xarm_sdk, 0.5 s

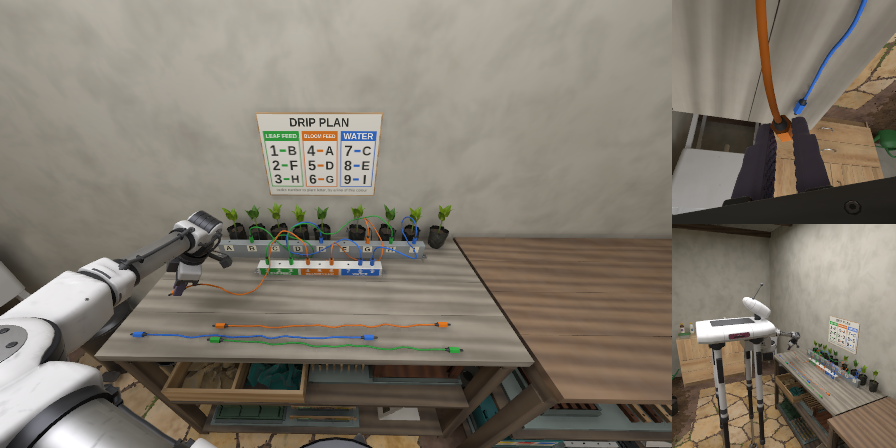R 674 443 932, -15 53 -83, -89 -44 -12, 15. Base. Head 0 34. Camera 258 0 1436, 83 0 -56, 0 -100 0
arm.set_servo_cartesian([674.1, 442.6, 931.9, -171.6, 32.5, -59.0])
arm.set_gripper_position(114)
base.move(0.0, 0.0, 0.0)
head.move(0.1, 34.4)

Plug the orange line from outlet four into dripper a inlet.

arm.set_servo_cartesian([775.8, 433.7, 990.3, -165.2, 0.5, -37.2])
arm.set_gripper_position(0)
base.move(0.0, -0.2, 0.0)
head.move(0.2, 34.5)
